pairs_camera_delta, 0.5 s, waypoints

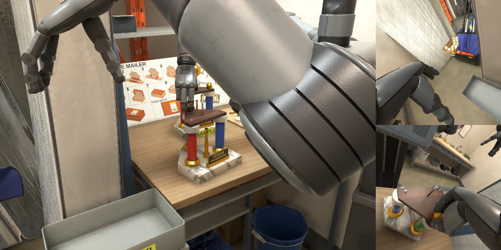R 6 -66 990, 3 92 38, -15 38 -91, 18, tips 16 30 123, 25 64 124, 6 65 124, -13 40 60. L -170 -74 461, 3 92 39, 99 -9 13, 96, tips 17 13 122, 29 -106 123, 6 -107 125, -18 -107 121. Base. Camera 509, -3 -93 -38

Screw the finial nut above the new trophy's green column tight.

R: position x=-1 y=+0 z=+0 rotation rx=+1.5 ry=+48.6 rz=+20.9 grip=-16 thumb thumb_x=+1 thumb_y=+10 thumb_z=-2 index index_x=+0 index_y=-5 index_z=-1 middle middle_x=+0 middle_y=-6 middle_z=-2 ring ring_x=+0 ring_y=+2 ring_z=-4 | L: position x=-1 y=+1 z=+0 | base forward=+0 left=+0 turn_left=+0.0
